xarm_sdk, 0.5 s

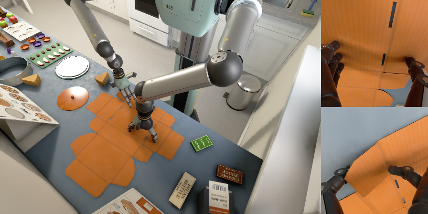R 403 -147 870, 5 18 -98, 27 94 19, 46, tips 0 -33 129, 23 101 131, 0 31 131, -23 101 130. L 533 95 880, 11 -1 -99, -7 100 -2, 119, tips 0 69 145, 23 -68 146, 0 -67 147, -23 -67 147. Base. Camera 818 382 1672, -48 -32 -81, -59 81 3
right.set_servo_cartesian([403.1, -146.6, 870.2, 169.3, -0.2, 164.0])
right.set_gripper_position(309)
right.move_thumb(0.0, -32.8, 129.1)
right.move_index(23.0, 101.1, 130.6)
right.move_middle(0.0, 30.7, 130.6)
right.move_ring(-23.0, 101.5, 130.2)
left.set_servo_cartesian([533.1, 95.4, 880.0, -179.1, 6.3, -175.8])
left.set_gripper_position(801)
left.move_thumb(0.0, 69.2, 145.1)
left.move_index(23.0, -68.0, 146.2)
left.move_middle(0.0, -67.4, 146.8)
left.move_ring(-23.0, -67.4, 146.8)
base.move(0.0, 0.0, 0.0)

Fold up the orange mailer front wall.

right.set_servo_cartesian([407.4, -129.6, 871.3, 167.4, -0.1, 130.4])
right.move_thumb(0.0, -32.3, 128.9)
right.move_index(23.0, 103.1, 129.3)
right.move_middle(0.0, 30.9, 130.7)
right.move_ring(-23.0, 103.1, 129.3)
left.set_servo_cartesian([530.9, 96.1, 865.7, -180.9, 7.0, -175.6])
left.set_gripper_position(698)
left.move_thumb(0.0, 61.8, 147.3)
left.move_index(23.0, -60.7, 149.0)
left.move_middle(0.0, -67.7, 146.7)
left.move_ring(-23.0, -67.7, 146.7)
